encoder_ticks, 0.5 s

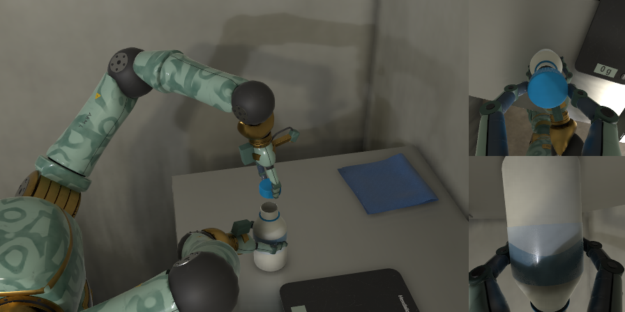R joints 125 6 -123 116 21 -57 30, 440 119 67, 78 49 -39, -53 85 1, 54, tips 0 -33 96, 0 32 97. L joints 146 30 -121 89 123 -85 151, 442 119 181, 14 3 -99, 23 -97 0, 31, tips 0 22 96, 0 -20 97. Torso joints 273. Camera 304 -629 799, 9 80 -59, 99 -14 -5
3474,2114,650,3372,2287,1399,2395,54,0,-33,96,0,32,97,3705,2392,677,3066,3442,1083,3768,31,0,22,96,0,-20,97,273

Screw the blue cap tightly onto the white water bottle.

3474,2113,650,3372,2288,1398,2394,39,0,-2,89,0,-13,77,3673,2411,661,3127,3403,1139,3802,16,0,14,94,0,-9,94,273
